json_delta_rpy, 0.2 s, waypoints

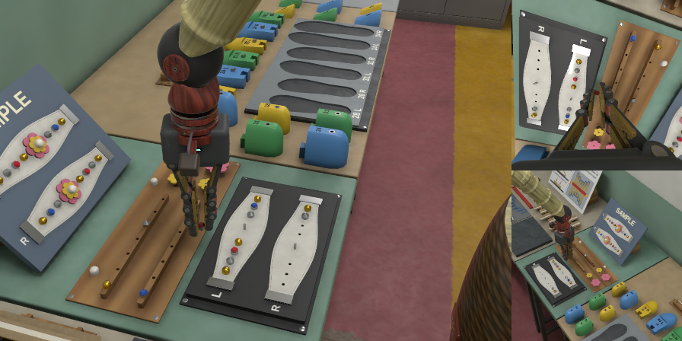R 593 -66 67, 1 1 -100, 96 26 1, 9. Camera 362 523 651, 19 -77 -62, -97 -23 0

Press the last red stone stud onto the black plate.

{"arm": {"position": {"x": -114.2, "y": -57.4, "z": -2.1}, "rotation": {"roll": -0.2, "pitch": 0.6, "yaw": 0.0}, "grip": 0.00}}
